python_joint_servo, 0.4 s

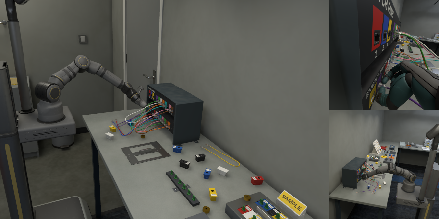R joints 145 -58 139 83 147 -31 -31, 644 -59 82, 61 -8 -79, -7 -100 5, 3, tips 13 27 90, 15 47 92, 6 38 52. Torso joints 586. Base. Camera -11 -1476 706, 44 82 -36, 89 -45 5
arm.servo_j([2.522, -1.012, 2.429, 1.456, 2.563, -0.546, -0.536])
arm.gripper.move(0.003)
arm.move_thumb(0.013, 0.027, 0.090)
arm.move_index(0.015, 0.047, 0.092)
arm.move_middle(0.006, 0.038, 0.052)
torso.move(0.586)
base.move(0.000, 0.000, 0.000)

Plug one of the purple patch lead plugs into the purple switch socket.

arm.servo_j([2.554, -0.985, 2.470, 1.444, 2.573, -0.590, -0.608])
arm.gripper.move(0.000)
arm.move_thumb(0.017, 0.043, 0.082)
arm.move_index(0.019, 0.031, 0.081)
